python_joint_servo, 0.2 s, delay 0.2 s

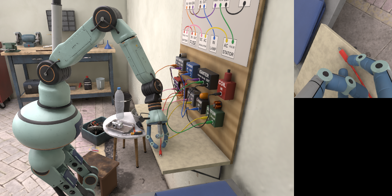R joints 18 37 107 -69 30 -54, 461 -293 33, 9 -55 -83, -12 82 -56, 26, tips 0 28 102, 15 9 146, -15 9 147. Torso joints 280. Base. Camera 329 -1035 547, 9 92 -37, 100 -9 1
arm.servo_j([0.320, 0.647, 1.871, -1.212, 0.516, -0.941])
arm.gripper.move(0.026)
arm.move_thumb(0.000, 0.028, 0.102)
arm.move_index(0.015, 0.009, 0.146)
arm.move_middle(-0.015, 0.009, 0.147)
torso.move(0.280)
base.move(0.000, 0.000, 0.000)

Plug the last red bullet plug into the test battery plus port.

arm.servo_j([0.327, 0.696, 1.844, -1.228, 0.508, -0.930])
